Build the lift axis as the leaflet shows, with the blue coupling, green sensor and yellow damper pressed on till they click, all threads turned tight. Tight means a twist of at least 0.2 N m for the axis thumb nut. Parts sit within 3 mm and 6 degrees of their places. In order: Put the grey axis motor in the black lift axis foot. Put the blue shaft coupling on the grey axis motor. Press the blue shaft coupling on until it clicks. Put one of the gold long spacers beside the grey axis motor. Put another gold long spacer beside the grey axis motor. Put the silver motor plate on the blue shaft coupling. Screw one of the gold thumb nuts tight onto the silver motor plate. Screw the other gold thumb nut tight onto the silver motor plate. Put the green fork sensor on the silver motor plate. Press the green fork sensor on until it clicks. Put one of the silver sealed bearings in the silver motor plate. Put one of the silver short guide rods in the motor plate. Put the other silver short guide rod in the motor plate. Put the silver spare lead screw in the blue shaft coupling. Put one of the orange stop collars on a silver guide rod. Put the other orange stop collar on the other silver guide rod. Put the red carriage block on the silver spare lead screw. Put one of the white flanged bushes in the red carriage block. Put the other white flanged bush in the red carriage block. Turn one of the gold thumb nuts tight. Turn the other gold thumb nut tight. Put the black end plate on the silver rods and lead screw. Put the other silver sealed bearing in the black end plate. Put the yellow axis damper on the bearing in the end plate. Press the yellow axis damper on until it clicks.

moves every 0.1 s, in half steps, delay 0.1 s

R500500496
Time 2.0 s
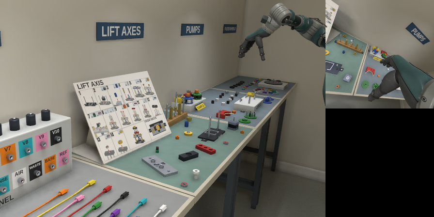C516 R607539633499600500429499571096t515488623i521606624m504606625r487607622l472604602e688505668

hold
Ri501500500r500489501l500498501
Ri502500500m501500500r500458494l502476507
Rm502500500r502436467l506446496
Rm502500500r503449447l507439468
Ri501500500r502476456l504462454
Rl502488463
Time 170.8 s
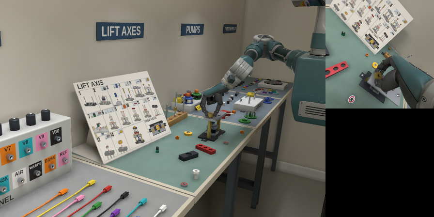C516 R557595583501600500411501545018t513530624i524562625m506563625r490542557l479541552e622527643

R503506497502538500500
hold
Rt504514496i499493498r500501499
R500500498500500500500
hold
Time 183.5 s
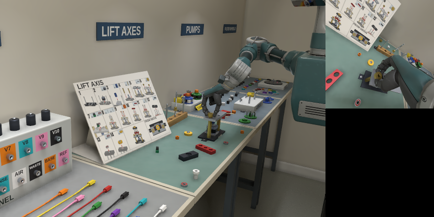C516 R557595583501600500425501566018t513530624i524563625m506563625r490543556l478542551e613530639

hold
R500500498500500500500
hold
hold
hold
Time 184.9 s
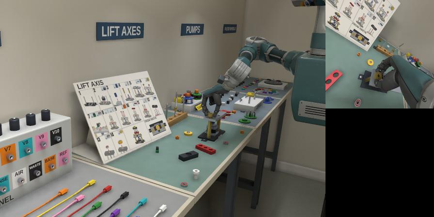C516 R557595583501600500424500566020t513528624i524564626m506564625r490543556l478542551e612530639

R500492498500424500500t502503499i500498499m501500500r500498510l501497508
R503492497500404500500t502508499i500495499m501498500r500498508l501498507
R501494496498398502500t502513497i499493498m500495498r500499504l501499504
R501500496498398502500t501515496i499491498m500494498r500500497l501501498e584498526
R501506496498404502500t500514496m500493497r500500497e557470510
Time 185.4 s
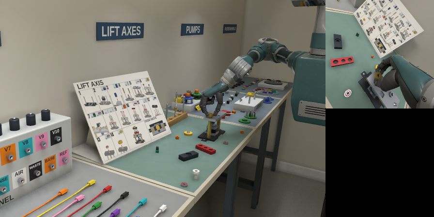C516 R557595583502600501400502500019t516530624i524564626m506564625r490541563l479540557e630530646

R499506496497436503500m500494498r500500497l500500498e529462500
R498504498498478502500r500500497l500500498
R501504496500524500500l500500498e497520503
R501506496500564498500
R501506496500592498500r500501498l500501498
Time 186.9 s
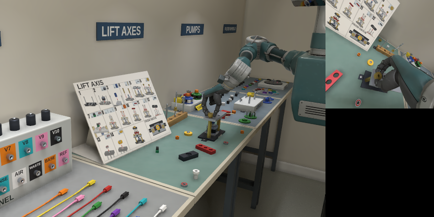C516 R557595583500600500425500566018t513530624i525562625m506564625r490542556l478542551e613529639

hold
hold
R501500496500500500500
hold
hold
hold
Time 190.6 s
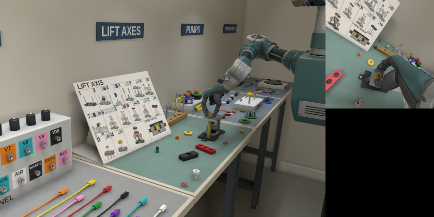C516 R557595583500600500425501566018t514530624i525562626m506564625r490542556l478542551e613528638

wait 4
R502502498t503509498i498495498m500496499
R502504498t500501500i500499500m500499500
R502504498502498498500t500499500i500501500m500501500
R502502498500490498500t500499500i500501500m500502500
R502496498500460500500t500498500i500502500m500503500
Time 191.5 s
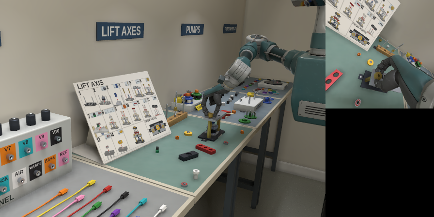C516 R557596583501600500423501564022t514528624i525564626m506566625r490542556l478542551e613528639

R502492498500424500500t501503499i498496499m500500501r500498510l501497508
R502492498500402502500t502508499i498494499m500497500r500498509l501498507
R500496498498396502500t502512498i498492498m500494499r500499504l501499504
R501500496498400502500t501514497i498490497m499494498r500500497l500501498e582498526
R501506496498406502500t500513496i498488497r500500497e552468507
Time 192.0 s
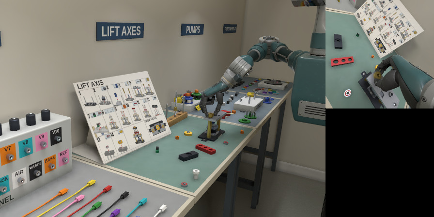C516 R557595584502600501400502500019t515531624i524565626m507564625r490541563l479539557e630529646

R499506496500436502500r500500497l501501498e527458500
R498504498500476502500i499489497m500495498r500500497l501501498
R501506496500524500500l500501498e495522503
R503506497500566498500t502514496i499491497m500497499r500501497l500500498
R503504497500592500500l500500498
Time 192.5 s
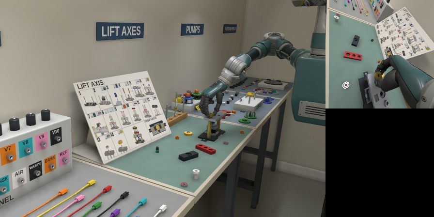C516 R557595583501600501403501476017t512530624i525562626m506564624r490540559l479541553e636524647

R501504496502604500500
R500504498502606500500m500495498r499501499l500501499
R500504498502606500500
R500504498502578500500
R500504498502538498500t505513497m500496499r500501499
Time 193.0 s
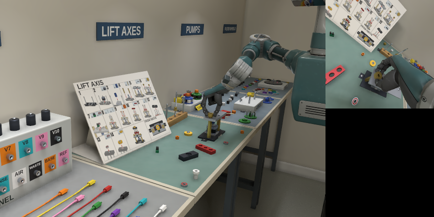C516 R557595583500600500420500560017t512531624i525562626m506564624r490542557l478542551e617527641

hold
hold
R500500498500500500500
hold
hold
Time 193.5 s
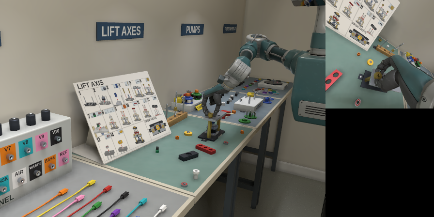C516 R557595583501600500425501566018t513530624i525562626m506564625r490543556l478542551e612527638

hold
hold
R500500498
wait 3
R501502496t503509498i498495499m500498500
R501504496500498500500t500501500i500499500m500499500
Rt500499500i500501500m500501500
R502500498500492500500t500498500i500501500m500502500
R503496497500460500500t500498500i500502500m500503500
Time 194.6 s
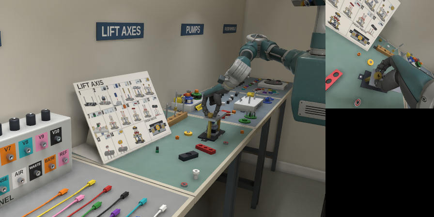C516 R557596583501600500424501565020t513528624i525564626m506564625r490543556l478542551e613527638

R503492497500424500500t502503500i499496499m500499500r500498510l501497508
R502492498500402502500t502508498i499494498m500497499r500498509l501497507
R502496498500398502500t503512497i498491497m500494498r500499504l500499503e598504537
R501500496498402502500t501514496i498490497m500494498r500500497l500501498
R501506496498410502500i498489497m500494498r500500497e555490512
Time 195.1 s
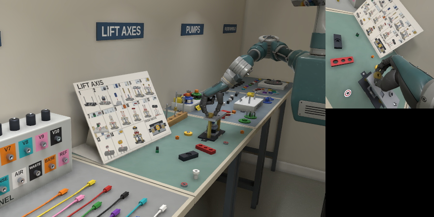C516 R557595583501600501400501501018t516531624i524564626m506564625r490541563l479539557e630528646

R501506496498434502500r500500497l501501498
R501504496500470502500r500500497l501501498
R501506496500516500500t501513496l500501498e498516502
R503506497500558498500t501514496r500501497l500500498e480528500
R503506497500588498500
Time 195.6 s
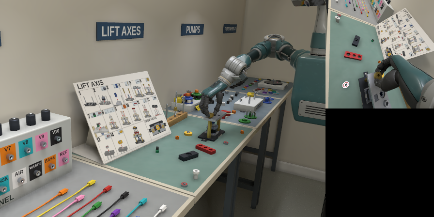C516 R557595583500600501403500474017t514530624i525563625m506564624r490541559l479541553e637526648

R501506496500602500500l500501498
R501506496502606500500
R500504498502608498500i498492498r500501499
R500504498502586498500
R503504497502546500500
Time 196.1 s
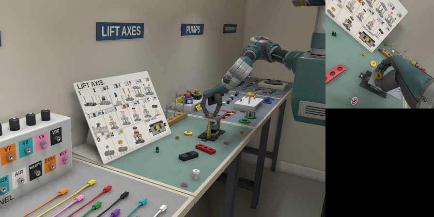C516 R557595583501600500418501558018t513530624i524563626m506564624r490542556l478542551e618530642

R502504498
hold
hold
R500500498500500500500
hold
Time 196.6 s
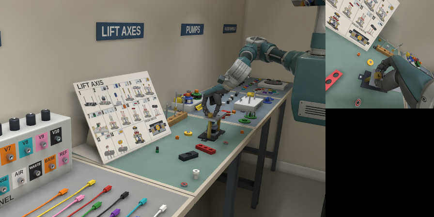C516 R557595583500600500425500566018t513530624i524563626m506564624r490542556l478542551e613530639

hold
hold
R500500498500500500500
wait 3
Rt502510497i499494498m500497499
Rt501503500i500498500m500499500
Rt500499500i500501500m500501500
Rt500499500i500502500m500502500
R501500496t500499500i500502500m500502500
Rt500498500i500503500m500503500
Rt500495500i499507500m500505500r500499502l500499501
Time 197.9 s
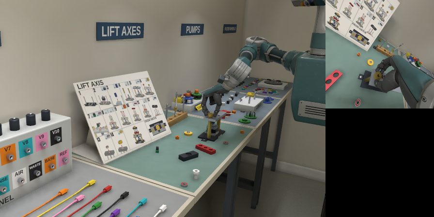C516 R557595583500600500425500566022t513528624i525565626m506566625r490542556l478542551e613530639

Rt501495500i499506499m500503500r500499504l501498503
Rt501497500i499503499m500502500l501498505
Rt501499500r500499506l500500504
R500498498500492500500t501500500l500499503
R502498498500464500500r500499505l500500502
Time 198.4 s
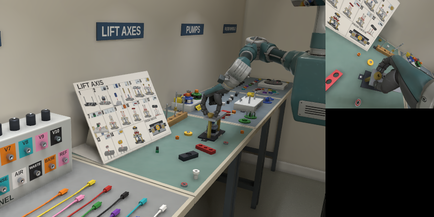C516 R557595583500600500425501566032t514523624i524570625m506570625r490541562l478540556e613530639

R502496498500432500500r500500502l500500502
R504496499500416500500r500500502l500500502
R502498498500412500500
R501498496500410502500e580500525
R498498498500418502500l501500501
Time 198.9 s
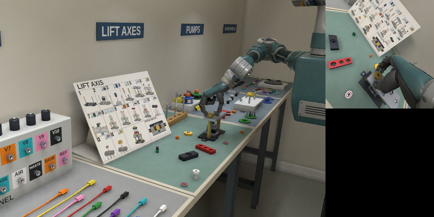C516 R558595583501600501400501509032t515523624i524570625m506570625r490540566l478539559e628530646

R498504498498450502500
R500508498498482502500t500503500i500498500m500498500
R501508496t500505500i500496500m500496500
hold
Rt500504500i500496500m500496500
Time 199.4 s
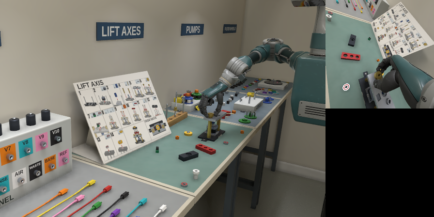C516 R557596583500600500402500479026t515526624i524568625m506567625r491540566l479539559e636531648

Rt500504500i500496500m500496500
Rt500504500
Rt500501500i500501500m500501500
Rt501511497i499496499m500496498r500500499l500500499
Rt502521492i499491497m500491496r500500497l500500497
Rt503527489i498487496m499487495
Rr500500497
Ri498486496m499487495r500500497l501500498
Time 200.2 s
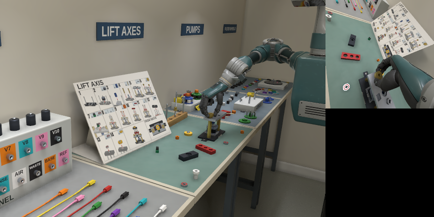C516 R557596583500600500402500479018t515531624i524564625m506564625r491540564l479540557e636531648

Rl501501498
Rr499500497l500501498
Rt501518494i499491497m501492497r499500497l500500498
Rt500518494l500500498
Rr500501497l500501498
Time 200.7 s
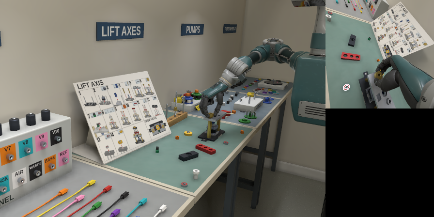C516 R557596583500600500402500479018t516531624i524564625m506563625r490540559l479540554e636531648

R501500496500502500500l500501498
R501498496500514500500
R501498496500526500500
R501498496500534500500r500501499l500501499
R501498496502534500500
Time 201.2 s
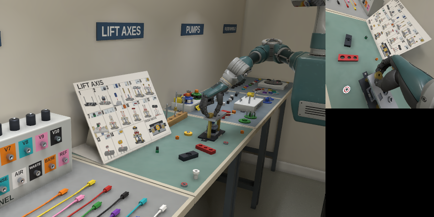C516 R557596583500600500400500491018t513531624i524563625m506564625r490541557l478541552e635531648

R500498498502534500500
R500498498500534498500t504518495i498492498r500502499
R500498498500536498500
R500498498502536500500t505521493i498491497m499489496
R500498498502534500500
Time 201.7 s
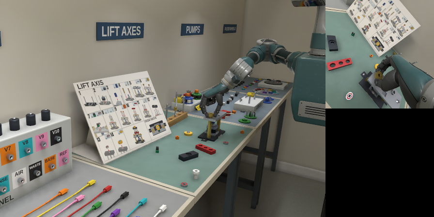C516 R557596583500600500403500522018t514531624i524563625m506564625r490543555l478542551e628532646

R500498498500534500500t504518494i498492498m500491497e466494485
R500498498500534498500
R501498496502536498500
R501498496502536500500
R501498496500532500500
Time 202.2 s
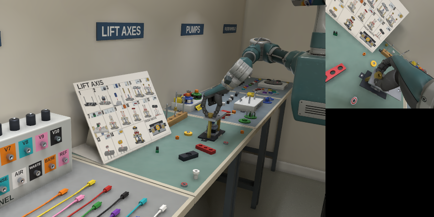C516 R557596583501600500414500551018t515531624i524564625m507564625r490543555l478542551e619531642

R500498498500518500500
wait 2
Rt502513496i499494498m499494497
Rt500504499i500498499m500498499
Rt500499500i500501500m500501500
Rt500499500i500502500m501502500
Rt500499500i500502500m500502500
